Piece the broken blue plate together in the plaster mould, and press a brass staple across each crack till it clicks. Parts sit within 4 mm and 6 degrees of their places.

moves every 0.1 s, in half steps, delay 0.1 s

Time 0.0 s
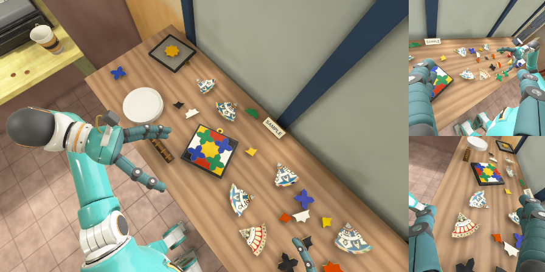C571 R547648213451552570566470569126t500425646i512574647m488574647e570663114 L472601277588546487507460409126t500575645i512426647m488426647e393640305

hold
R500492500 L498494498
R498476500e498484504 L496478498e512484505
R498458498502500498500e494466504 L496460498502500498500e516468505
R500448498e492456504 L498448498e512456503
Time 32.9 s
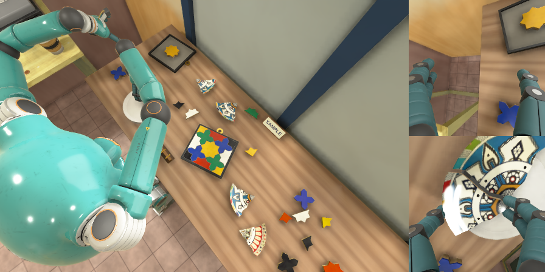C571 R424692377499599487477488403087t500445646i512549646m488550646e458632318 L395658437522576561560539430126t500575645i512426647m488426647e311629385

R500502496
hold
hold
Rt500496500i500505500m500500501
Rt500495499m500500501
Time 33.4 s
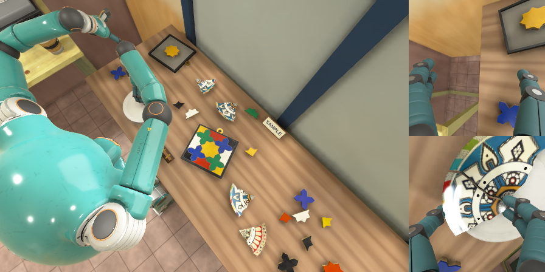C571 R424693377499599488477488403088t500444646i512549646m488550646e459633318 L396658437522576561560539430126t500575645i512426647m488426647e311629385

Rt500495499m500499500
R500500500t500496499i500505499m500499499
Rt500499500i500503500
Rt500501501
Rt500501501
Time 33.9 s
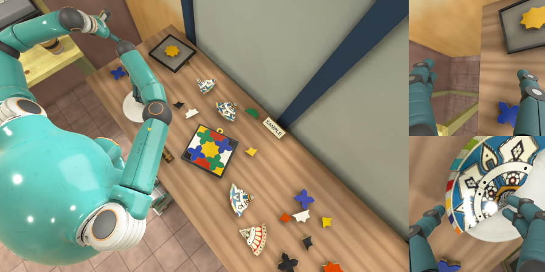C571 R424693377499599488477488403096t500440646i512556646m488550646e459633318 L396658437522576561560539430126t500575645i512426647m488426647e311629385

hold
Rt500499500i500501500
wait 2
R500492498t500499500e504488500
R500484500502500500500
R504484510508500498500t500499500
R505488522514500499500
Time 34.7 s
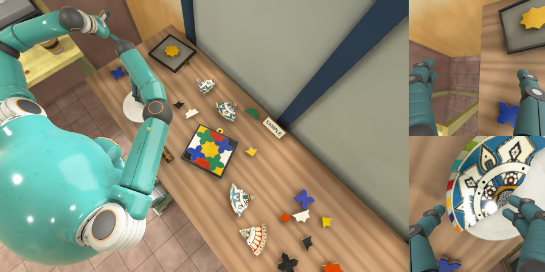C571 R424691377499599488477488403097t500439645i512556646m488550646e460631318 L395657437522576561560539430126t500575645i512426647m488426647e311629385

R507494532520500497500
R508500536522500497500
R507506528518500499500
R503510516510500498500
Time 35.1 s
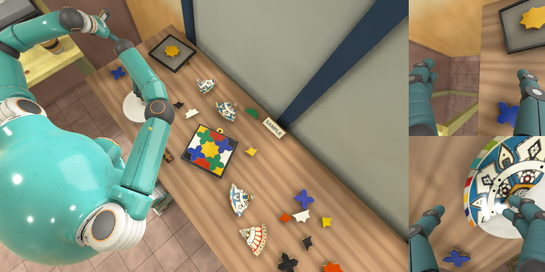C571 R425690383501600502477502403097t500439645i512556646m488550646e462630317 L395658437522576561560539430126t500575645i512426647m488426647e311629385

R502510506
R500508502
R502508504i500499501
R502506506
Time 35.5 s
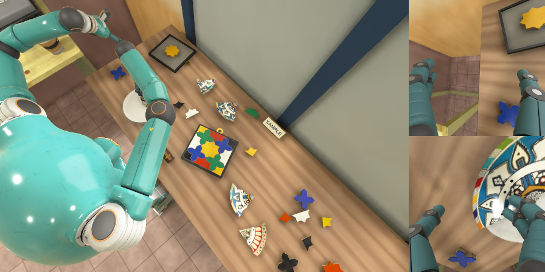C571 R426691386502600506477506403098t500439645i512557646m488550646e462630317 L395658437522576561560539430126t500575645i512426647m488426647e311629385

R502506506502500500500
Ri500499500
R500500502
R500496500
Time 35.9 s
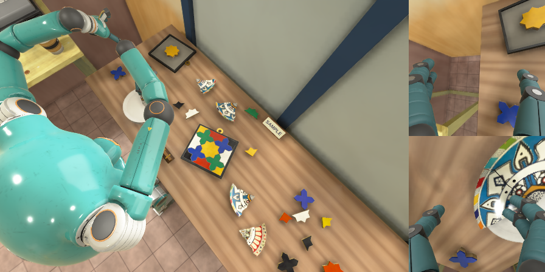C571 R426691387502600506477506403098t500439645i512559646m488550646e461630318 L395658437522576561560539430126t500575645i512426647m488426647e311629385

R500494500
hold
hold
hold
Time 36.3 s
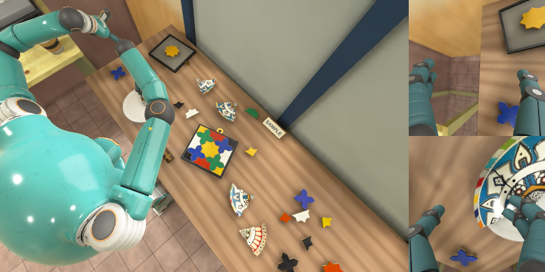C571 R426690387502600507477507403098t500439645i512558646m488550646e461630317 L396658437522576561560539430126t500575645i512426647m488426647e311629385

R502488502t500502500i500501501m500509501
R502474502500502500500t500499500i500503501m500511501
R508464498504508500500t500499500
R514462495506516500500
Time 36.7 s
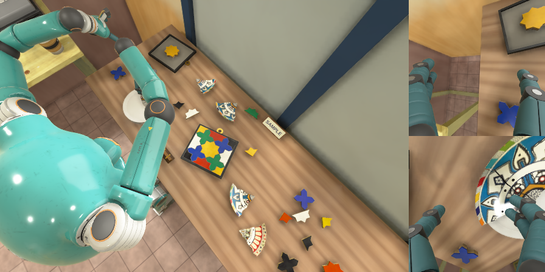C571 R426687387502600507477507403101t500439645i512559646m488557647e462628318 L396658437522576561560539430126t500575645i512426647m488426647e311629385

R522472493508526502500
R528486489512532503500
R533492487512536503500e553496482
R530492489512536503500
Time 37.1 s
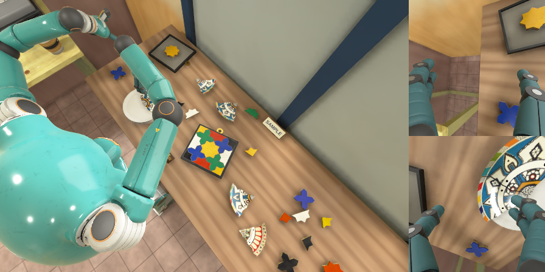C571 R431681386503599513460513409106t500438645i512561647m488561647e470627315 L395658437522576561560539430126t500575645i512426647m488426647e311629385

R530492489514536503500
R530492489514534505500
R531492487512534507500
R531492487514534507500
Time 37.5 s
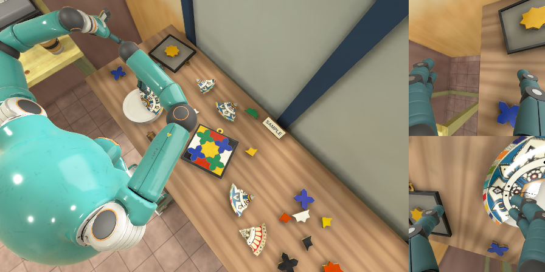C571 R438680383505597523436521426106t500438645i512561647m488561647e480626311 L395658437522576561560539430126t500575645i512426647m488426647e311629385

R530494489514534507500
R530492489514534509500
R530492489514534509500
R531492487514534509500
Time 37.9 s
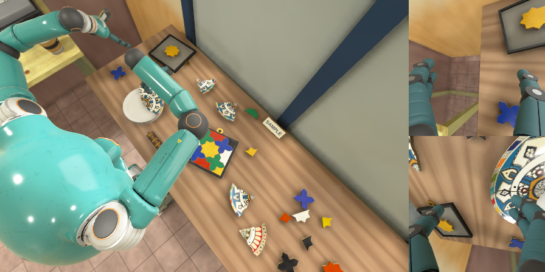C571 R446677381507594532416523451106t500438645i512561647m488561647e491628304 L395658437522576561560539430126t500575645i512426647m488426647e311629385

R530492489514534511500
R530494489514534511500
R530494489513532513500
R531494487513532513500
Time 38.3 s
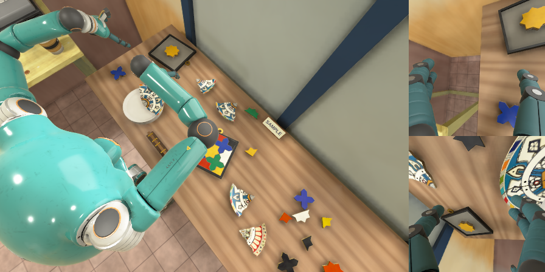C571 R452676379509591539406521473106t500438645i512561647m488561647e496630300 L396658437522576561560539430126t500575645i512426647m488426647e311629385

R532494489513532513500
R532496489511532514500
R532496489511532516500
R532496489511532516500
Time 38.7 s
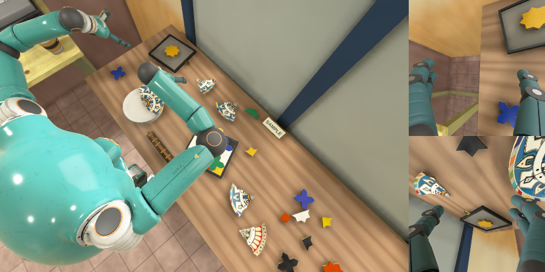C571 R459675376510588546401512499106t500438645i512561647m488561647e502633294 L395658437522576561560539430126t500575645i512426647m488426647e311629385

R533496487509532516500e521508475
R532498489507532516500
R530500489507532518500
R532500489507532518500
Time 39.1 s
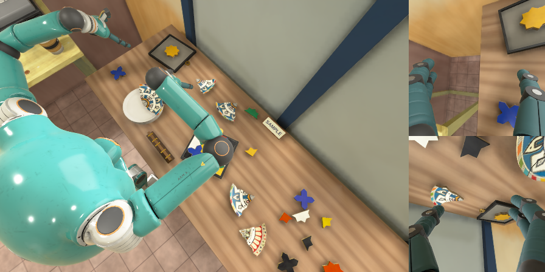C571 R466674374511586550403498525106t500438645i512561647m488561647e507636288 L396658437522576561560539430126t500575645i512426647m488426647e311629385

R532500489507532518500
R532500489505532518500
R532502489503532518500
R532502489503532518500
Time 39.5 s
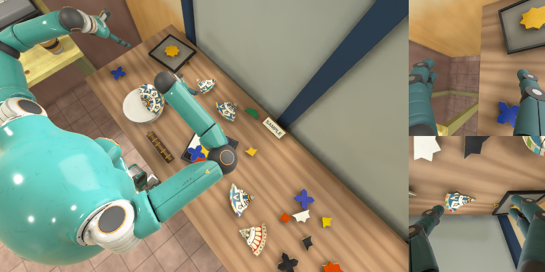C571 R474674371512585551415482550106t500438645i512561647m488561647e510640282 L396658437522576561560539430126t500575645i512426647m488426647e311629385

R532504489501532520500
R532504489501532520500
R532504491501532520500
R532506491499532520500
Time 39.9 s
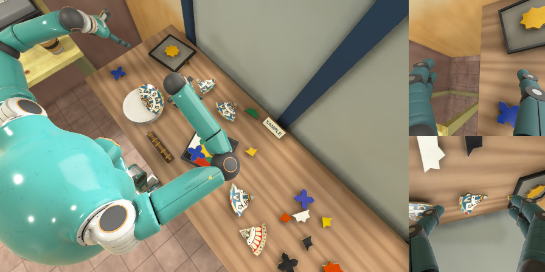C571 R481675369511586549434469569106t500438645i512561647m488561647e512643278 L395658437522576561560539430126t500575645i512426647m488426647e311629385

R532506489497532518500
R532508489495532518500
R532508491495532518500
R532508491495534518500
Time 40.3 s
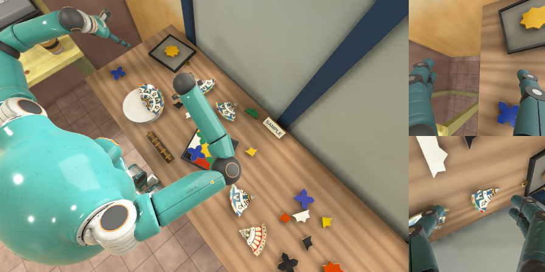C571 R488676367510589545455464581106t500438645i512561647m488561647e513645276 L395658437522576561560539430126t500575645i512426647m488426647e311629385

R530508491493534518500
R530510491493532518500
R530510491491532516500
R530512491489532516500
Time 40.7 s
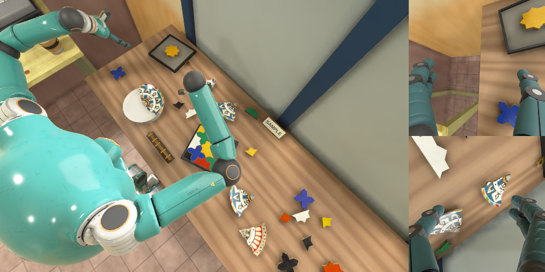C571 R496678364509592537486464592106t500438645i512561647m488561647e513646275 L395658437522576561560539430126t500575645i512426647m488426647e311629385

R530510493489532516500
R530512493491534514500
R530512491489534512500
R528510491489532512500
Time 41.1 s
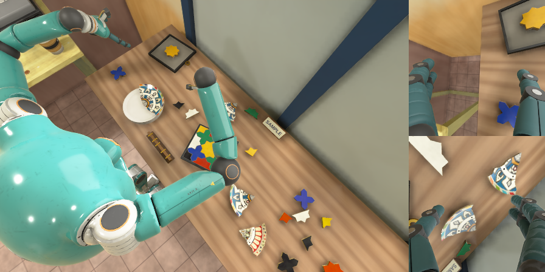C571 R502681362506596528514471595106t500438645i512561647m488561647e512647276 L395658437522576561560539430126t500575645i512426647m488426647e311629385

R518504495494520506500
hold
R500500500500500500500
hold
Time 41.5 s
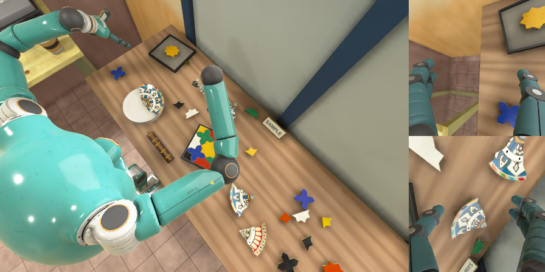C571 R506682361506597523527476593106t500438645i512561647m488561647e512646277 L395658437522576561560539430126t500575645i512426647m488426647e311629385

R502502500500502500500
R514506497496514504500
R526510493492528510500
R530510493490534510500
R530512493488534509500
